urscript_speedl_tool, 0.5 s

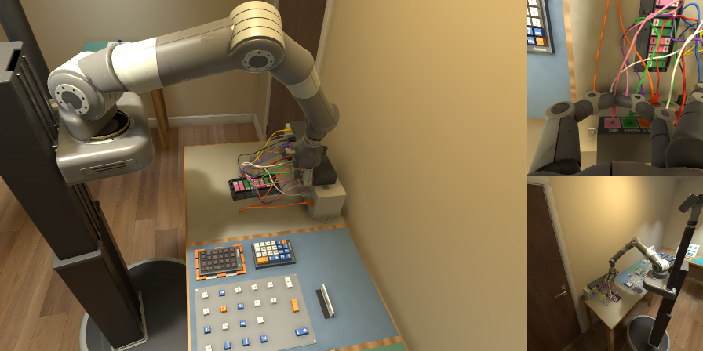R 174 763 818, -12 99 6, -23 -9 97, 0, tips 0 -11 159, 30 126 156, 0 8 161, -30 126 155. Base. Camera 1716, 4 68 73, 100 -7 0

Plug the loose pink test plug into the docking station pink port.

speedl(in_tool([-0.018, -0.001, 0.009, 0.00, 0.01, 0.00]), a=5)
rq_move(255)
set_thumb([0.000, 0.000, 0.000])
set_index([0.000, 0.000, 0.000])
set_middle([0.000, 0.000, 0.000])
set_ring([0.000, 0.000, 0.000])
set_base([0.000, 0.000, 0.000])
